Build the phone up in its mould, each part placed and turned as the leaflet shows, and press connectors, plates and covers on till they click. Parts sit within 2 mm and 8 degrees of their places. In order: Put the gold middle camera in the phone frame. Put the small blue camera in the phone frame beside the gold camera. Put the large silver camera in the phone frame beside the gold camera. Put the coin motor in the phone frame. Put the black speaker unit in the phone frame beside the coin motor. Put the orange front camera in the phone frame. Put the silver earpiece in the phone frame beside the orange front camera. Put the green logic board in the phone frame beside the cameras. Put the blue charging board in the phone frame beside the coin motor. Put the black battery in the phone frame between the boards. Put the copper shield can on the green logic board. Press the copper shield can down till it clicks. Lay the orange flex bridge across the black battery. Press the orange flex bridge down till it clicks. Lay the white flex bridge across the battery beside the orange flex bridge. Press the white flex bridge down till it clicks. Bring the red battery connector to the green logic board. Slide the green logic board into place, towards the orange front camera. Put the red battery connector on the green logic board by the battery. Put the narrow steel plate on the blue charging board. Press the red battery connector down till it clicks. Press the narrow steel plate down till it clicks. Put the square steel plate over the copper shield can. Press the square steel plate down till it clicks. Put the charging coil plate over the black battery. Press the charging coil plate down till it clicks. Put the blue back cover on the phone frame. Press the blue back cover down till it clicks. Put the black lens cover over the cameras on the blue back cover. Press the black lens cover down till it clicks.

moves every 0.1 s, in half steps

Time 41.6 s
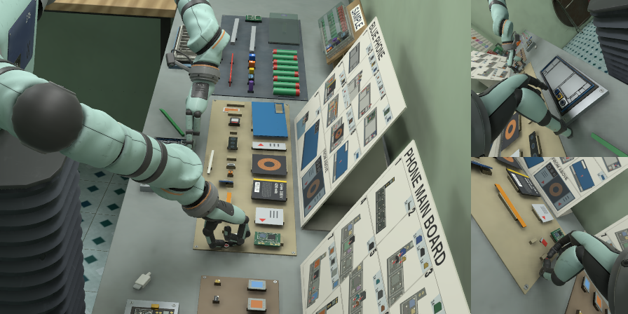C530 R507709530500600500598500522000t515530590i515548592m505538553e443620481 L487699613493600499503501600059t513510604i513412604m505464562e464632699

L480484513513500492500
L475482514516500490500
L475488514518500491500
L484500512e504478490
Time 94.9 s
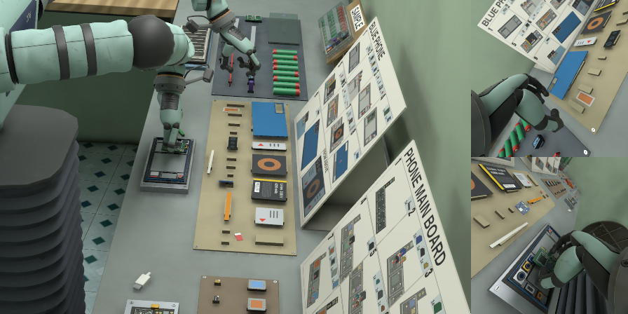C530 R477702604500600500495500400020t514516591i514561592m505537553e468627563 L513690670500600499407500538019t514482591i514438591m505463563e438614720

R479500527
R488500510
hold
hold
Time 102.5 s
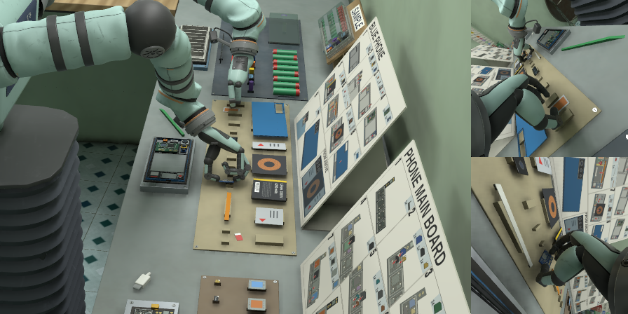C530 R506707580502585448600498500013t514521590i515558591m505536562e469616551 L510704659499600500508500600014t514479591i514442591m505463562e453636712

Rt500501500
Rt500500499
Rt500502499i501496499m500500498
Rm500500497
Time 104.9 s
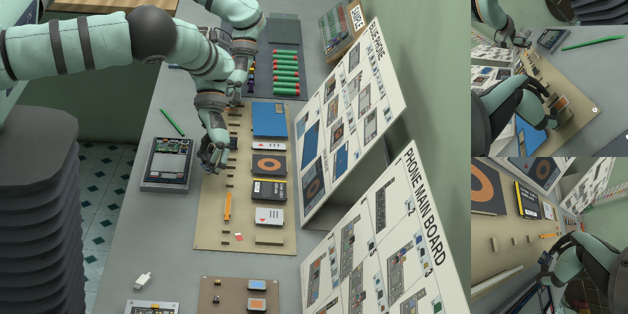C530 R496699580469594486537498407013t515521591i515557591m505537553e470619553 L510704659499600500508500600014t514479591i514442591m505463562e453636712

R476494496504566488500
R477496494504566490500
R477496494502566490500
R476496496500566490500e505528470
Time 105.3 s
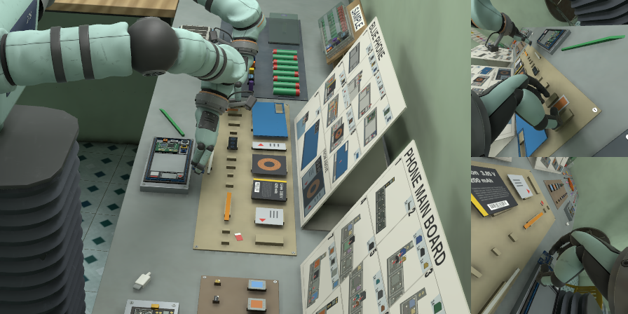C530 R491699580475597502486499401013t515521591i515557592m505537553e471622548 L510704659499600500508500600014t514479591i514442591m505463562e453636712

R476496496498566489500
R474498498496566489500
R474500498495566491500
R476500498495566491500
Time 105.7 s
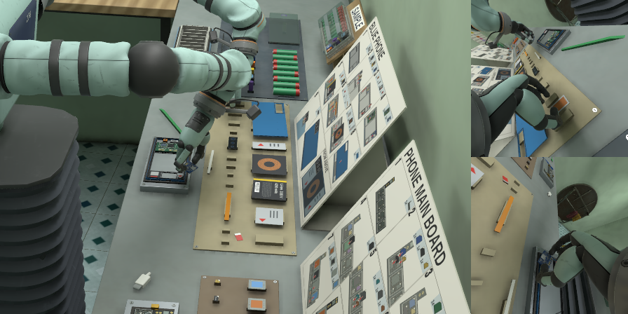C530 R486699580486599509439499420013t515521591i515557592m505537553e472628539 L510704659499600500508500600014t514479591i514442591m505463562e453636712

R476500498493566491500
R474500498491566492500
R474500498491566494500
R476502500490566496500e491552456
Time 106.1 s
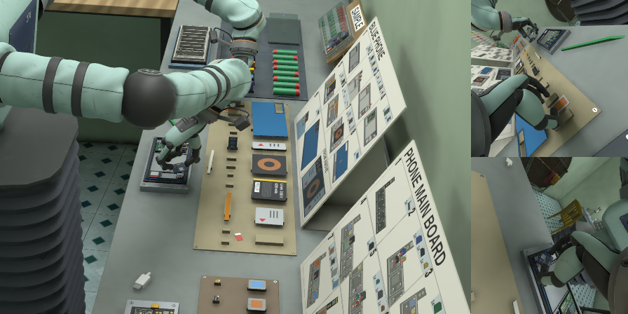C530 R482700580497600507408500460013t515521591i515557592m505537553e471636529 L510704659499600500508500600014t514479591i514442591m505463562e453636712

R478504500490564496500
R480504499490558498500
R482504499492548499500
R486504500496532499500
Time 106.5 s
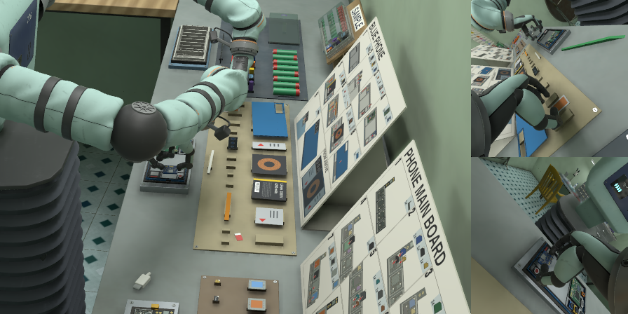C530 R478701581500600501400500500013t515521591i515557592m505537553e468646521 L510704659499600500508500600014t514479591i514442591m505463562e453636712

R492502499498518502500
hold
hold
hold
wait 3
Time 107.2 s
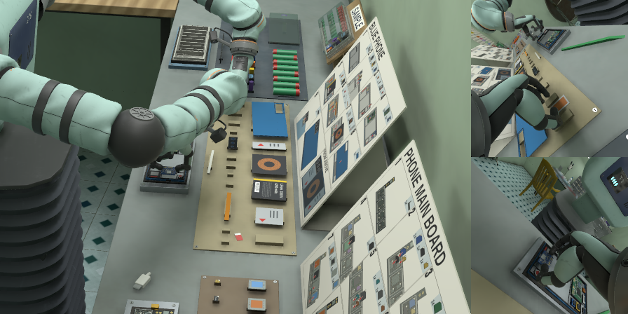C530 R478702581499600500400499505013t515521591i515557592m505537553e468648520 L510704659499600500508500600014t514479591i514442591m505463562e453636712

R496504501489496492500
R495508505480494487500
R497508506485496492500
R498506502
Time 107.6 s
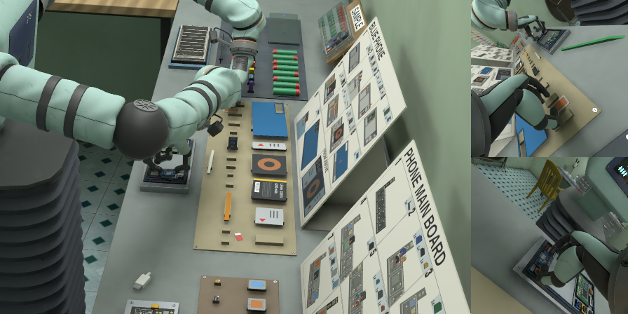C530 R478704581505599490400505502013t515521591i515557592m505537553e469647524 L510704659499600500508500600014t514479591i514442591m505463562e453636712

R496502497
R497500495
hold
hold
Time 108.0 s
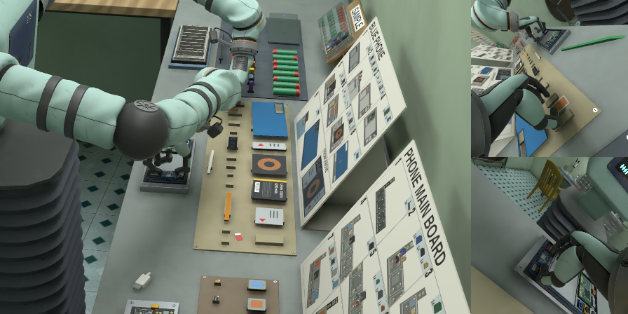C530 R477704581505599490400505502013t515521591i515557592m505537553e469647524 L510704659499600500508500600014t514479591i514442591m505463562e453636712

hold
Rt500504499i501496499
Rt501500500i500499500
Rt500499500i500501500
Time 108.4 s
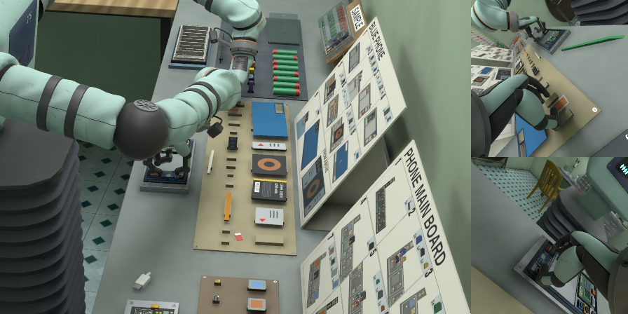C530 R477704581505599490400505502014t515521591i515557592m505537553e469647524 L510704659499600500508500600014t514479591i514442591m505463562e453636712

Rt500498500i500502500
Rt499497500i499503500
Rt499498500i499503500m500499504
Rm500500505
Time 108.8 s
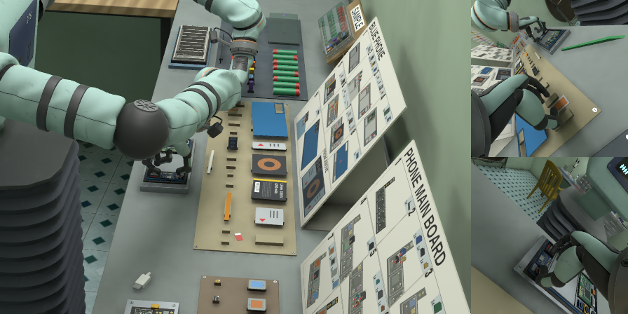C530 R477704581505599490400505502017t514518591i514559592m505537555e469647524 L510704659499600500508500600014t514479591i514442591m505463562e453636712

Rm500499504
Ri500501500m500500502
hold
Ri500501500
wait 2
R498492500
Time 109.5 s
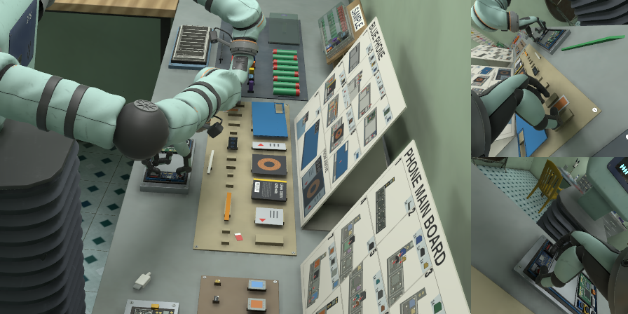C530 R477704581505599490400505502018t514518591i514561591m505537558e469647524 L510704659499600500508500600014t514479591i514442591m505463562e453636712

R498484502
R498478510m500500502
R497476518m500500503
R498484512m500500503
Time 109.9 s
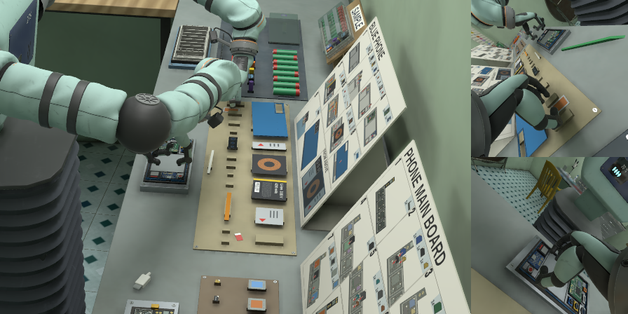C530 R477700584505599490400505501018t514518591i514561591m505537560e470645526 L510704659499600500508500600014t514479591i514442591m505463562e453636712

R498492502i500499500m500500502
R498496498
Rm500500501
hold
hold
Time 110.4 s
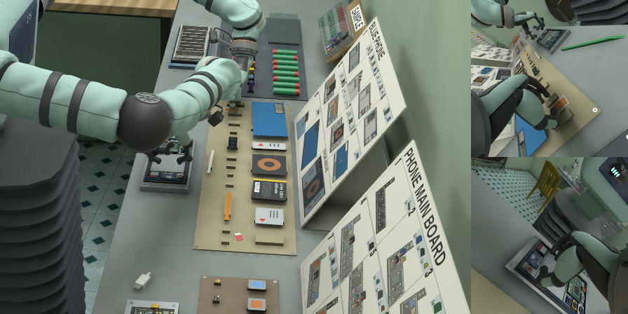C530 R478700584505599490400505502018t514518591i514560591m505537562e470645526 L510704659499600500508500600014t514479591i514442591m505463562e453636712

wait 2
R498496500
R498494498
R496494497
hold
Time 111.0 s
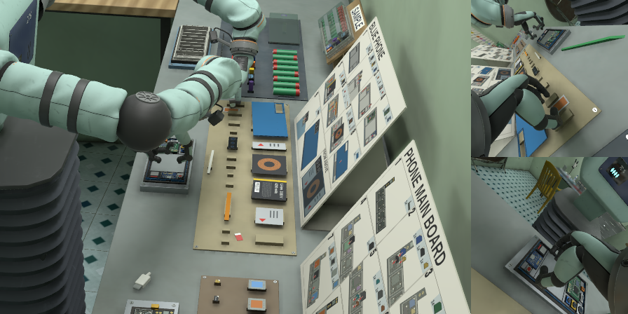C530 R478699584505599490400505502018t514518591i514560591m505537562e470644526 L510704659499600500508500600014t514479591i514442591m505463562e453636712

hold
hold
Rt499495500i499506500
Rt499490501i499511502
Rt499486507i499516508
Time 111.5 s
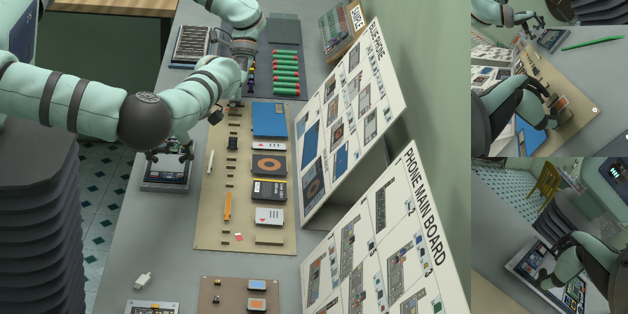C530 R477699584505599490400505502028t513511592i513568593m505537562e470644526 L510704659499600500508500600014t514479591i514442591m505463562e453636712

Rt500485511i500517513
Rt501483510i500514510
Rt502486505i501508504
Rt500491502i500506500
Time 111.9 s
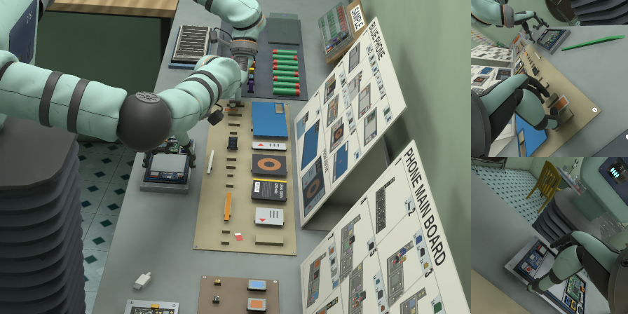C530 R477699584505599490400505502057t514492603i513586605m505537562e470644526 L510704659499600500508500600014t514479591i514442591m505463562e453636712

hold
hold
R497496506500490498500t499499500
R498494514500478498500
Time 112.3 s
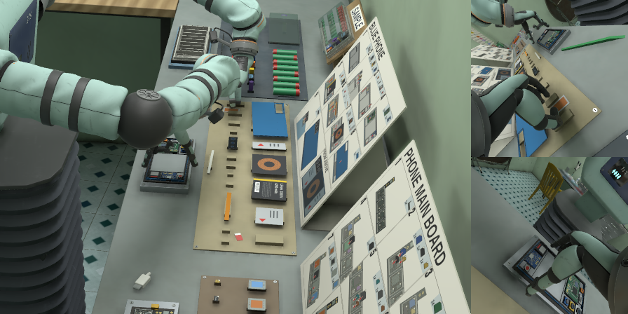C530 R478699585506599491400506496060t513489603i513587604m505537562e470644527 L510704659499600500508500600014t514479591i514442591m505463562e453636712

R496492524502462498500
R493492531504450499500
R494494538504442499500
R494494539504438499500
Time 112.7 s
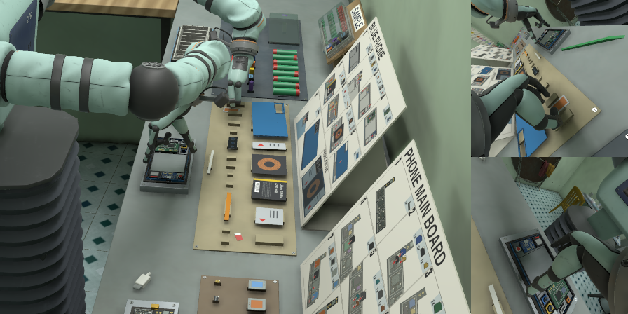C530 R477698593509599496410507458060t513489603i513587604m505537562e472637538 L510704659499600500508500600014t514479591i514442591m505463562e453636712

R494494539506438499500
R494494539506438499500
R496494538506438499500e493476558
R496494538506438499500e491480555
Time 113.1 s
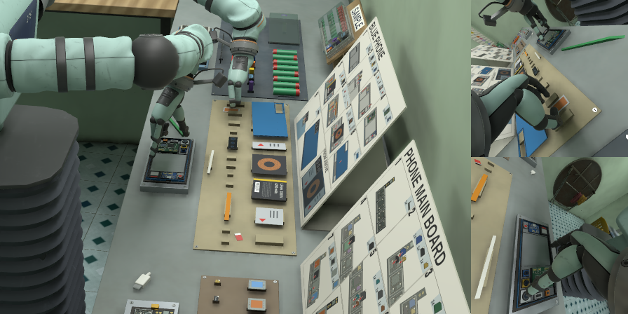C530 R476698602509599505439510421060t513489603i513587604m505537562e471630552 L510704659499600500508500600014t514479591i514442591m505463562e453636712

R496496540504438501500
R496498540504438503500
R496496538506442503500
R495496532504450501500
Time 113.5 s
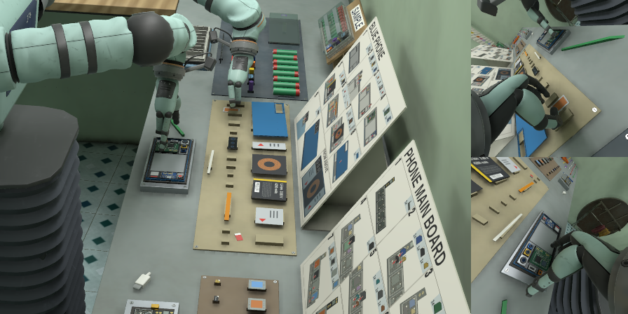C530 R476698612503599511480512403060t513489603i513587604m505537562e468625563 L510704659499600500508500600014t514479591i514442591m505463562e453636712

R497498522504462501500
R498500512502476500500
R497506506
R498510500502498500500
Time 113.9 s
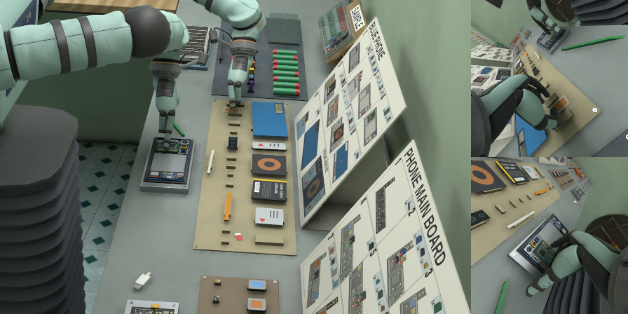C530 R475699615501599512496512401060t513489603i513587604m505537562e467624567 L510704659499600500508500600014t514479591i514442591m505463562e453636712

R498508498
R498506498
R498502500
R498498502
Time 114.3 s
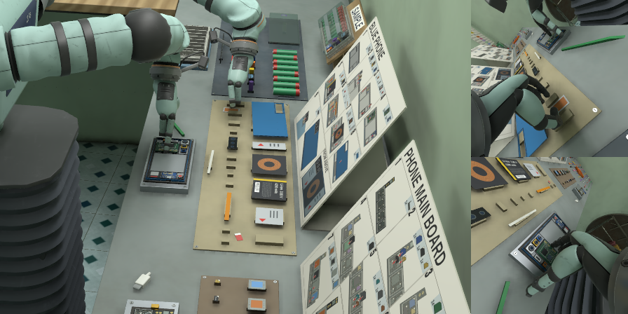C530 R476701615501599513496513401061t513489603i513588604m505537562e467625567 L510704659499600500508500600014t514479591i514442591m505463562e453636712

R497498504
hold
R498498502
R497498504
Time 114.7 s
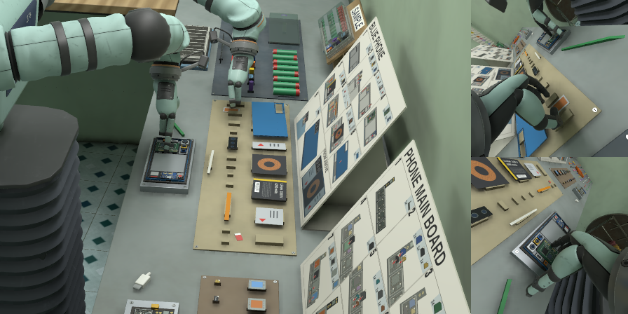C530 R476701616500599513496513401061t513489603i513588604m505537562e466625568 L510704659499600500508500600014t514479591i514442591m505463562e453636712

hold
R498496500
R498494498i501502499
R498490498
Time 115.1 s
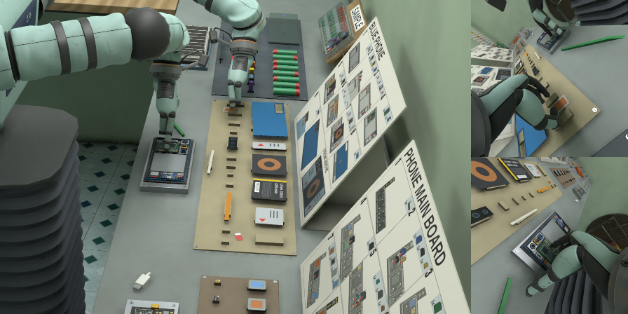C530 R476700616501599513496513401060t513489603i513587604m505537562e466625568 L510704659499600500508500600014t514479591i514442591m505463562e453636712

R496486497i500502499
R496482497i500502499
R498482498
R498484498
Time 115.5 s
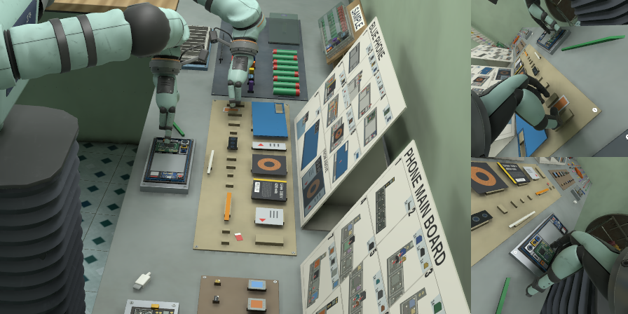C530 R475697616501599513496513401059t513489603i513586605m505537562e466623568 L510704659499600500508500600014t514479591i514442591m505463562e453636712

R498486498
R498488498
hold
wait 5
Rm500500501
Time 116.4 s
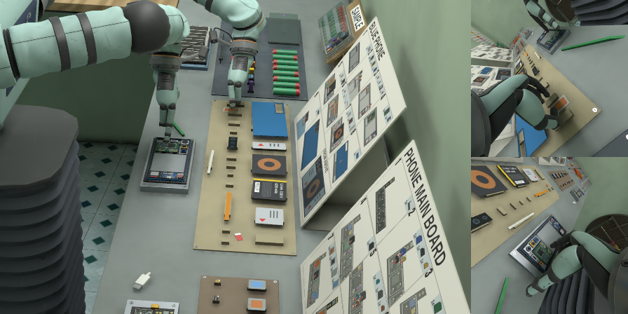C530 R476696616501599513496513401059t513489603i513586605m505537562e466622567 L510704659499600500508500600014t514479591i514442591m505463562e453636712

Ri501503499m499501510
Ri503503499m499512529
Ri504503499m498531539
Rm499548531
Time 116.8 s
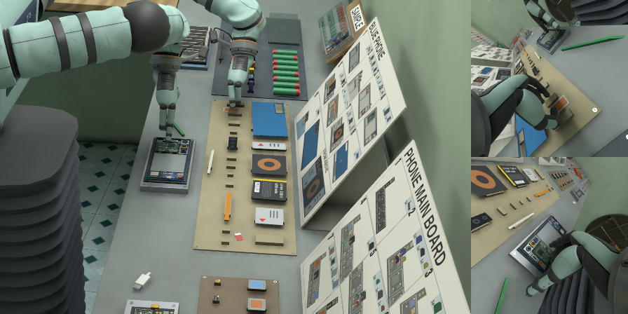C530 R476696616501599513496513401064t513489603i516586605m504547591e466622567 L510704659499600500508500600014t514479591i514442591m505463562e453636712

Rm499537514
Ri501504499m500523501
Rm500511499
hold
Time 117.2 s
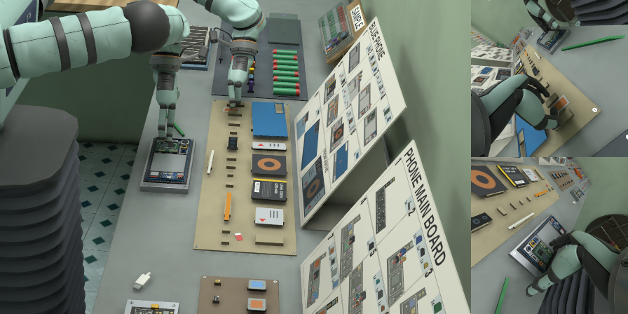C530 R476696616501599513496513401080t513489603i518588605m503588605e466622567 L510704659499600500508500600014t514479591i514442591m505463562e453636712

R506492491t500501500i500499500m500499500
R517486480498500500500t500505501i500496501m500495500
R538484466496500499500t500504501i500499500m500498500
R559484451496502499500t500502501i500499500
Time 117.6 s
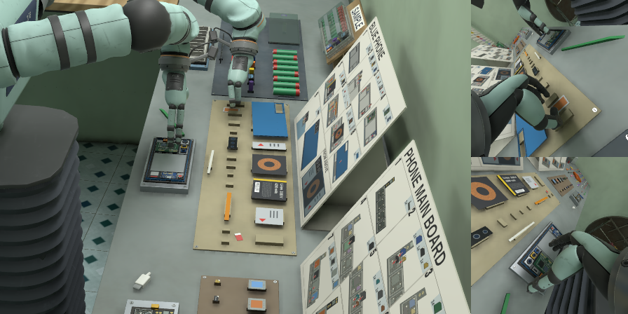C530 R482693611501599511495511401080t513493604i518586605m503585605e467620565 L510704659499600500508500600014t514479591i514442591m505463562e453636712

R573486437494502499500m500501500e509494467
R580490430494502499500
R584496428494502499500
R584500428494502499500
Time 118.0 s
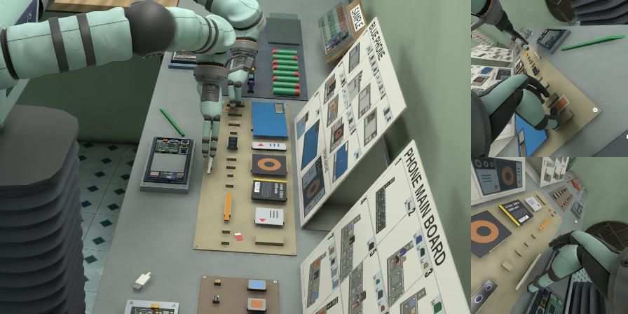C530 R501692595500600507493507400080t513493604i518585605m503586605e469618557 L510704659499600500508500600014t514479591i514442591m505463562e453636712

R584506430494500499500
R584512428492500499500
R580516430492502499500
R573518437494502499500
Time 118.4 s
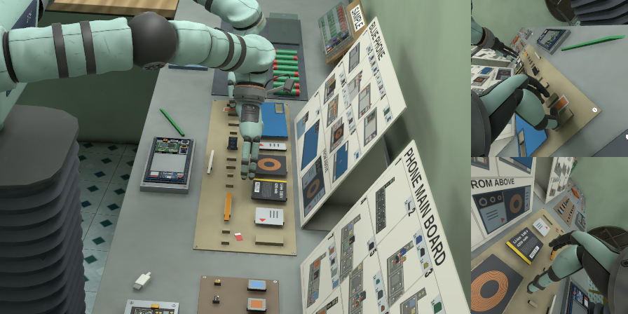C530 R520696580499600502492502400080t513493604i518585605m503586605e470623556 L510704659499600500508500600014t514479591i514442591m505463562e453636712

R557520450496500497500
R536518467496500497500
R519512481
hold
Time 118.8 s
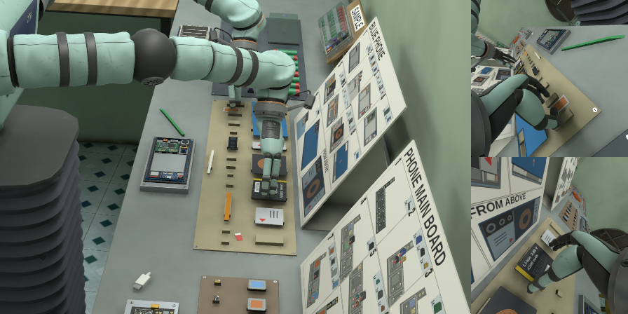C530 R527699574499600500492500400080t513493604i518585605m503586605e469632559 L510704659499600500508500600014t514479591i514442591m505463562e453636712

hold
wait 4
R494498497
hold
hold
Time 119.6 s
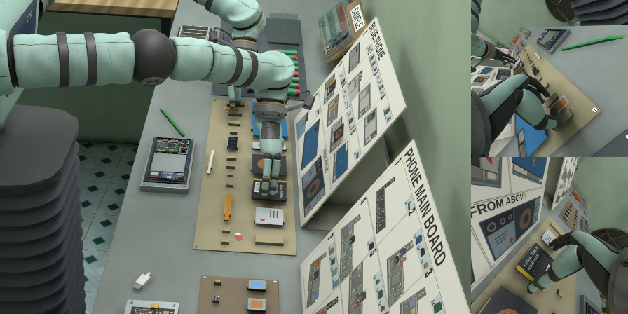C530 R527700574500600500492500400080t513493604i518585605m503586605e469632559 L510704659499600500508500600014t514479591i514442591m505463562e453636712

hold
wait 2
R497508495
R497518495
R496516497
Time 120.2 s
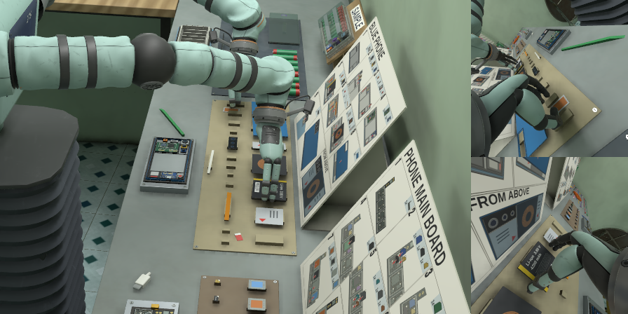C530 R528703574500600500492500400080t513493604i518585605m503586605e469634560 L510704659499600500508500600014t514479591i514442591m505463562e453636712

R494512497
R495508495
hold
R496498497
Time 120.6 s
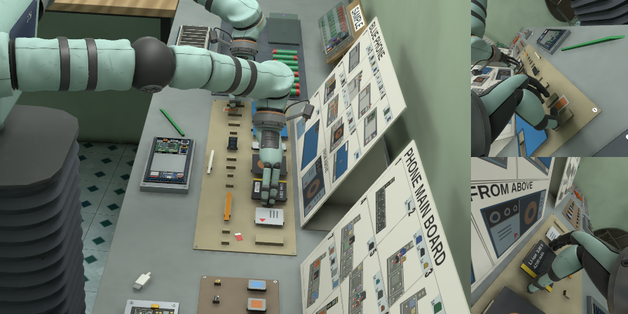C530 R528705574500600500492500400080t513493604i518585605m503586605e469636560 L510704659499600500508500600014t514479591i514442591m505463562e453636712

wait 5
R494496497
hold
hold
Rt500503500i500496500m500497500
Rt500505500i500494500m500495500
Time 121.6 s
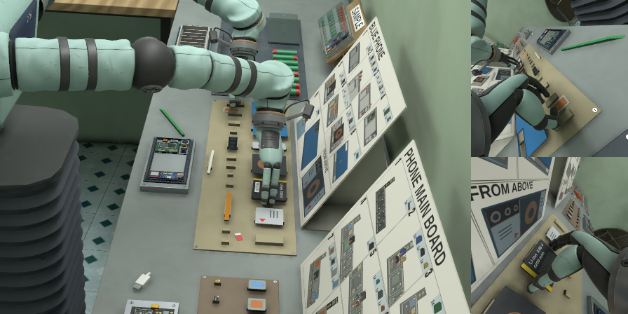C530 R528705574500600500492500400080t513493604i518585605m503586605e469636561 L510704659499600500508500600014t514479591i514442591m505463562e453636712

Rt500505500i500494500m500495500
Rt500504500i500494500m500495500
Rt500505500i500494500m500495500
Rt499500500i500499500m500495500
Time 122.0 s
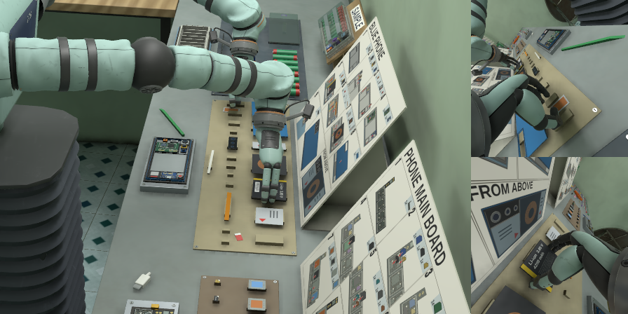C530 R528705574500600500492500400067t513498604i518578605m503579605e469636561 L510704659499600500508500600014t514479591i514442591m505463562e453636712

Rm500495500
Rt500505500i500496500m500499500
Rt501511501i500493501
Rt501515501i500491501m500498500
